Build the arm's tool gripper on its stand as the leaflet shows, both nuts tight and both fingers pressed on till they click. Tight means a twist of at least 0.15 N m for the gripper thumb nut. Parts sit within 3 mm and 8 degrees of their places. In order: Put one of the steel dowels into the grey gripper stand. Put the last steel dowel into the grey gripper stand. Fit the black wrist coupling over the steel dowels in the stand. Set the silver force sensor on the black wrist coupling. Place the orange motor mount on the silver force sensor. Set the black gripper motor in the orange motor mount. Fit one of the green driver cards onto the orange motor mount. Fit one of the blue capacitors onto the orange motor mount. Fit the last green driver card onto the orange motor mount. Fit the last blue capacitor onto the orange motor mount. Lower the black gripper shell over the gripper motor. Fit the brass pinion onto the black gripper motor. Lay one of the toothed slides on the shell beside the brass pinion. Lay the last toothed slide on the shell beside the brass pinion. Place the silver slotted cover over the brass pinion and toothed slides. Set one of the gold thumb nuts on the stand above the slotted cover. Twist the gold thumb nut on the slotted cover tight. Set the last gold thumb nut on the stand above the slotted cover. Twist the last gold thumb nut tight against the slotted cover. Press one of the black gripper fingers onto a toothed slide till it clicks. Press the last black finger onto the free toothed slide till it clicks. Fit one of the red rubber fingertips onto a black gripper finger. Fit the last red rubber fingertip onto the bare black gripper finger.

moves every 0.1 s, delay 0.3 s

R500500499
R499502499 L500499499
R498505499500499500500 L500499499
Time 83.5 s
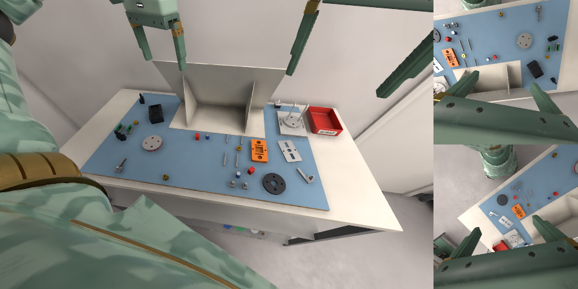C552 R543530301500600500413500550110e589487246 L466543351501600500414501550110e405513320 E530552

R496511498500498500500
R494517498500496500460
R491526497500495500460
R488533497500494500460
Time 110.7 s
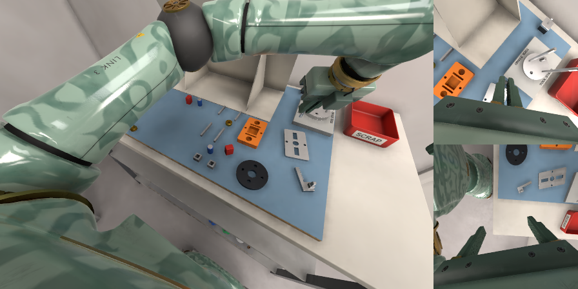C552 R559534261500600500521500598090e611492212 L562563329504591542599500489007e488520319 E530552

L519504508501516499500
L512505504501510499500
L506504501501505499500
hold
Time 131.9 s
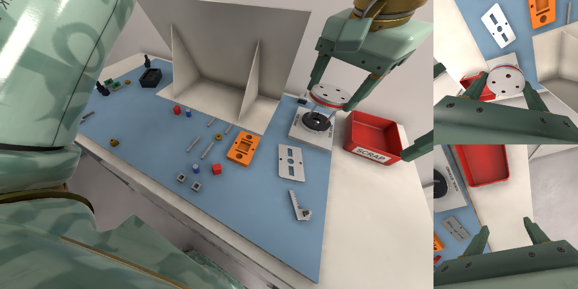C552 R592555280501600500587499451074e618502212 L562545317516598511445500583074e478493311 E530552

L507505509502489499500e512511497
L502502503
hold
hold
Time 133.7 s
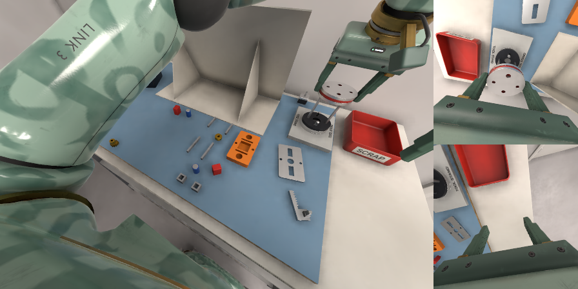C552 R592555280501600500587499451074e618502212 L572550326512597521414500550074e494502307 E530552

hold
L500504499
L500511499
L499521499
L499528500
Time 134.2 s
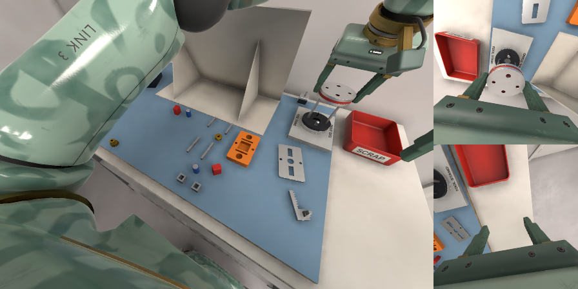C552 R592555280501600500587499451074e618502212 L572551326512597521414500551074e494503307 E530552

L500528500
L500523499
L499516499
R500500499 L499512499
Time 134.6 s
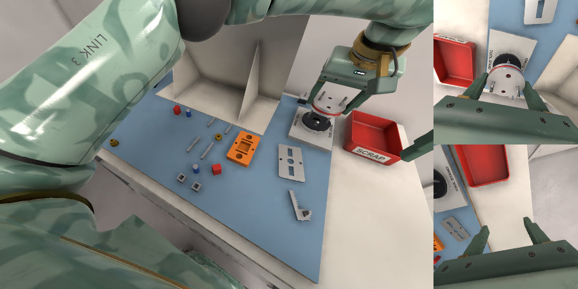C552 R592555280501600500587499451074e618502212 L572561326512597521414500550074e493506309 E530552

L500508499
L500506499
L499503499
L499502500
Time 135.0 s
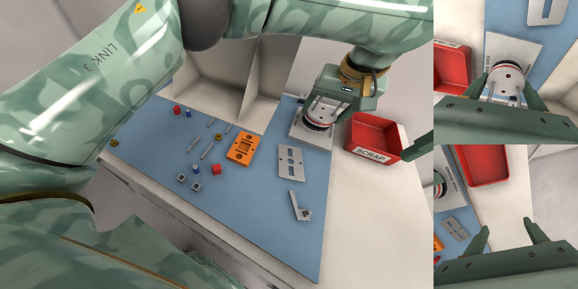C552 R592555280501600500587499451074e618502212 L572568326512597521414500550074e493509311 E530552

hold
hold
L500500499
hold
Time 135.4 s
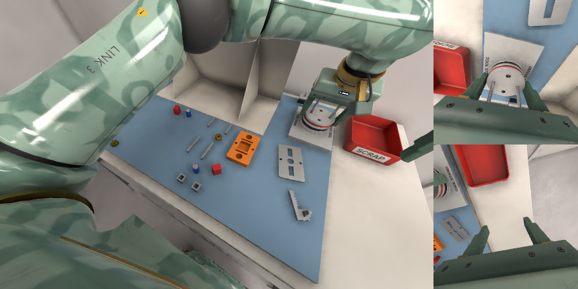C552 R592555280501600500587499451074e618502212 L572569326512597521414500550074e493510312 E530552

L500500499500500500514
L500500499500500500508
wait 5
L499499500
hold
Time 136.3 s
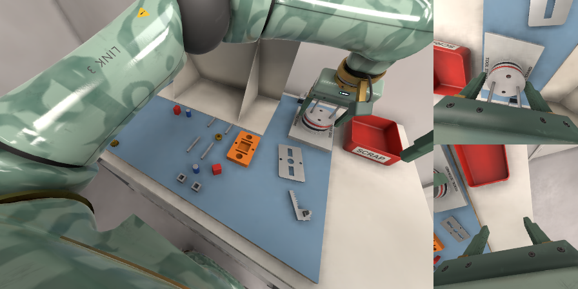C552 R592555280501600500587499451074e618502212 L572569326512597521414500550082e493511312 E530552

hold
hold
hold
R499499499
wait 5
R500499500
hold
R500500500
hold
hold
Le499496498
Le501490494
Le502486491
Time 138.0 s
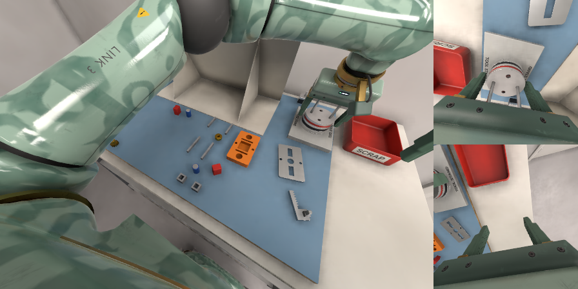C552 R592555280501600500587499451074e618502212 L572569326512597521414500550082e493511312 E530552

Re500500500 Le503485489
Le502486489
hold
hold
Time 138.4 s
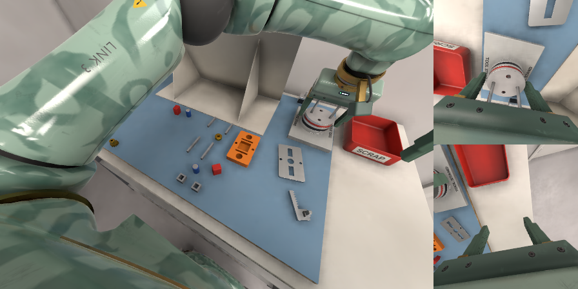C552 R592555280501600500587499451074e618502212 L572569326512597521414500550082e494507310 E530552

hold
hold
hold
L500491499
L500481499e499499501
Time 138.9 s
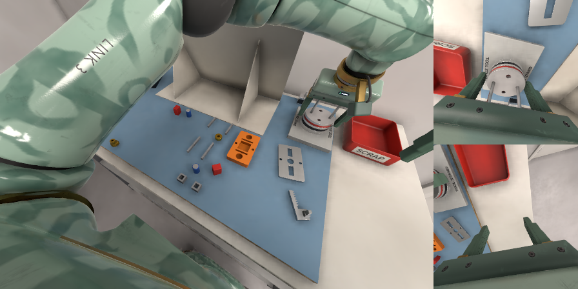C552 R592555280501600500587499451074e618502212 L572570326512597521414500550082e494504307 E530552

L500465499e496498502
L499455500e496496500
L498451500e500493496
L495458498500500500492e498491496
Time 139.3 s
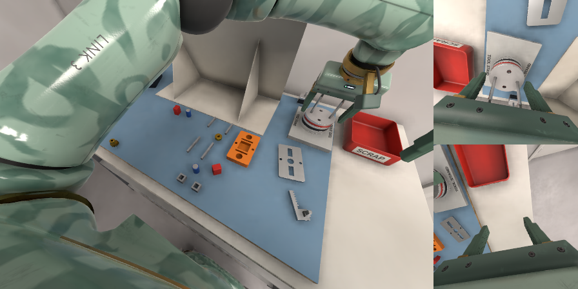C552 R592555280501600500587499451074e618502212 L572564326512597521414500550082e494503307 E530552

L487476494e487489504
L475495490500499500500e474486512
L462512487
L452520483499499500500
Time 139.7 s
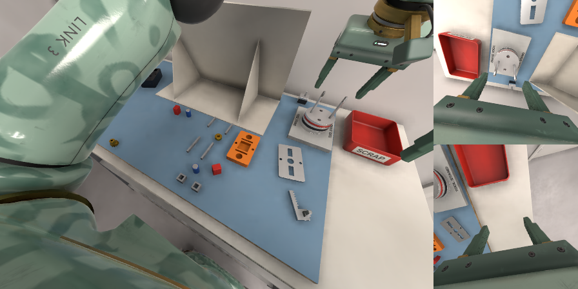C552 R592555280501600500587499451074e618502212 L571546326513597521414500551074e493501306 E530552

L446524480499499500500
L443525479
L443526478499499501500
L444526479499498501500
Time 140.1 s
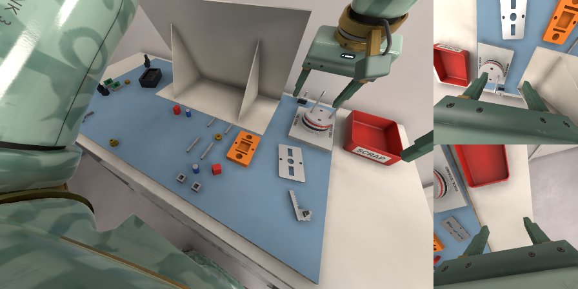C552 R592555280501600500587499451074e618502211 L555551320513597521413501549074e478495313 E530552

L448525480
L454525482499499501500
L466524487
L478520492
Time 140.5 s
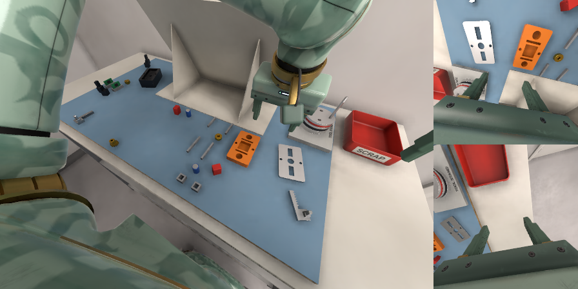C552 R592555280501600500587499451074e618502211 L532562312513597522412501548074e459492319 E530552

L489512495
hold
hold
L500500500
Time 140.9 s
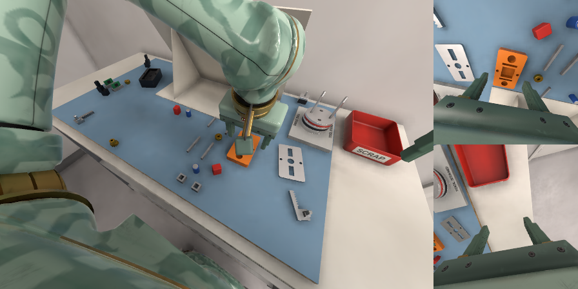C552 R592555280501600500587499451074e618502211 L519571307512597521412501547074e449494321 E530552

hold
Le502488492
Le504476482
Le506471477
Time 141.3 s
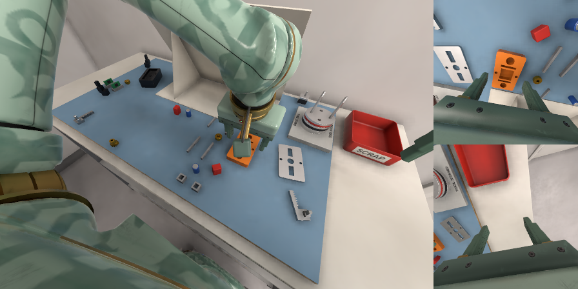C552 R592555280501600500587499451074e618502212 L519571307512597521412500547074e449494321 E530552

Le507472475
Le507475476
hold
hold
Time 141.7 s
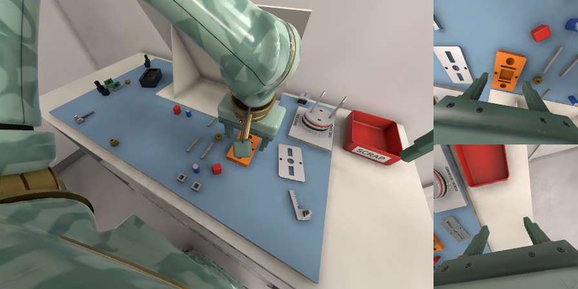C552 R592555280501600500587499451074e618502212 L519572307512597521412500547074e450487316 E530552

hold
hold
hold
L500505499
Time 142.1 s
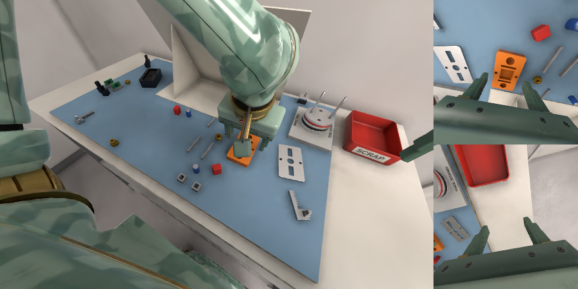C552 R592555280501600500587499451074e618502212 L519571307512597521412500547074e452480309 E530552

L499511499e504507506
L499514500e504513512
L500514500e503516515
L500509499e502514512
L500504499e500510508
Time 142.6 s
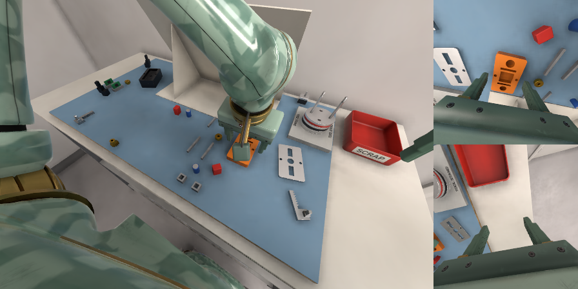C552 R592555280501600500587499451074e618502212 L519574307512597521412500547074e453481311 E530552

L500501500e499505504
hold
hold
L499499499500499500473
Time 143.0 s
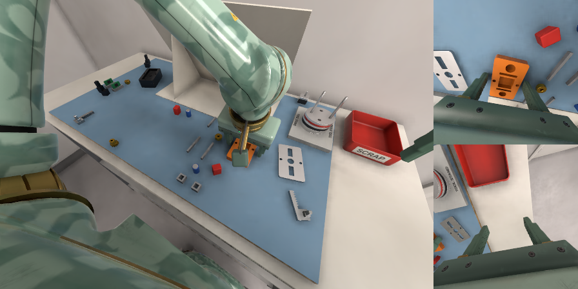C552 R592555280501600500587499451074e618502212 L519578307512597521412500547074e454487315 E530552

hold
L500499500500500500500
hold
hold
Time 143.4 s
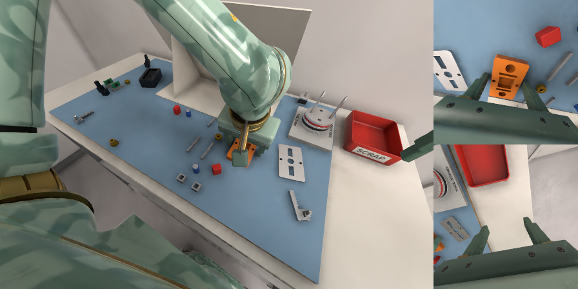C552 R592555280501600500587499451074e618502212 L519578307512597521412500547059e454487316 E530552

hold
L503492498e499502502
L507483496e499502502
L515468496e501500500
L523456496e506496495
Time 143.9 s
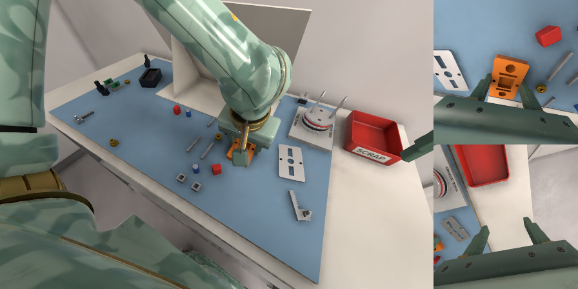C552 R592555280501600500587499451074e618502212 L519578307512597521412500547057e454487316 E530552

L533448499500501500500e515491489
L541448503e523495491
L547458509e532502494
L550471516500501500500
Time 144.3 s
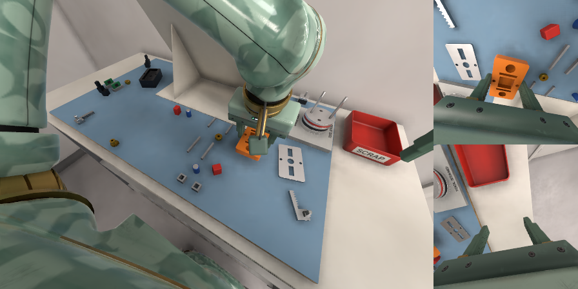C552 R592555280501600500587499451074e618502212 L525566306512597521412500547057e454487315 E530552

L555483524
L557490530501501499500
L555495532
L549498531
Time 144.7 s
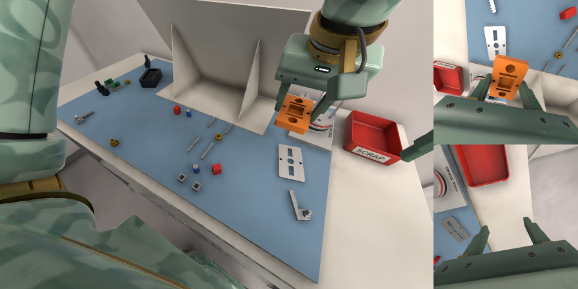C552 R592555280501600500587499451074e618502212 L544548309511597520412500548057e467487312 E530552

L536503524502501498500
L522506516
L510504509
hold
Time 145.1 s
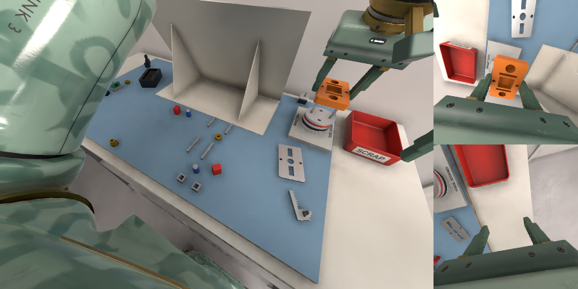C552 R592555280501600500587499451074e618502212 L566545322511597519413500549057e488496307 E530552

hold
hold
hold
hold
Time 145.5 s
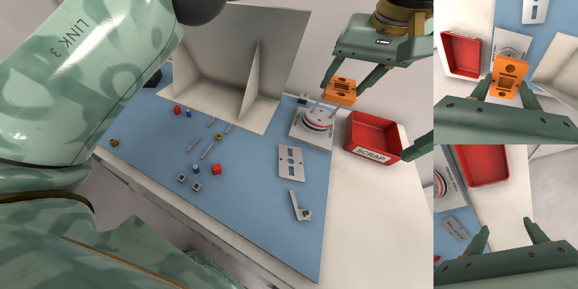C552 R592555280501600500587499451074e618502212 L572547326513597521413501550057e493501306 E530552

L500500499
L500502499
L500503500
L499503500
L499502499
L500502499
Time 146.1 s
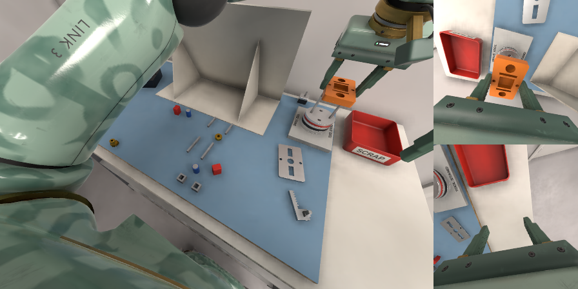C552 R592555280501600500587499451074e618502212 L572548326513597521413501550057e493501306 E530552

L500502499
L500502499
L499502500
L499502500
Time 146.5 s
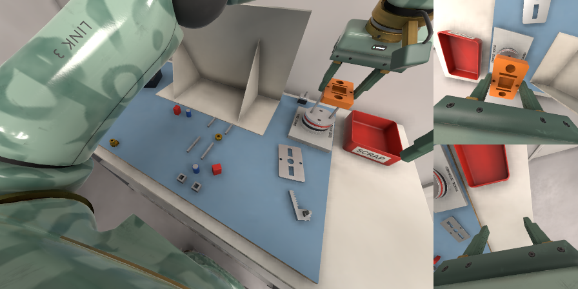C552 R592555280501600500587499451074e618502212 L572549326513597521413501550057e493502306 E530552

L499502500
hold
hold
L500499499
